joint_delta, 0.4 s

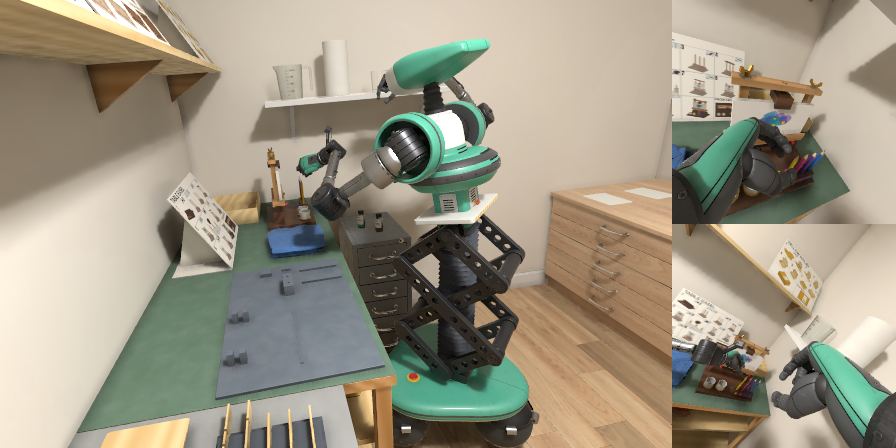R joints -10 86 78 136 104 -71 28, 363 -223 1244, 45 22 -86, 78 37 50, 9, tips 15 29 125, 15 64 126, 7 43 74, -10 40 66, -22 39 60. L joints 62 16 -56 99 2 -76 121, 638 -50 980, 55 -61 -57, -75 -66 -1, 23, tips 15 -28 124, 24 -65 125, 7 -66 125, -10 -40 66, -21 -39 59. Torso joints 211. Base. Camera -416 1211 1315, 56 -75 -34, -82 -57 -8

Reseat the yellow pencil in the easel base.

R500501500500500500500500t500500500i500500500m500500500r499500500l500499500 L507508503592512410502501t500500500i500500500m500500500r500500499l500500500 B500500500
